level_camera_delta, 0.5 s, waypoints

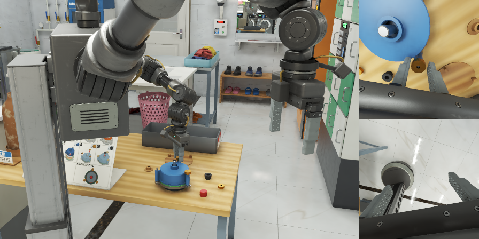R 223 259 649, 0 100 0, 26 0 -96, 110. L 1 667 1406, 0 100 0, -48 0 88, 33. Base. Camera 765, 0 33 94, 100 -1 0

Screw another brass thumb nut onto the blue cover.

R500500500 L500500499500560500486 B500500500
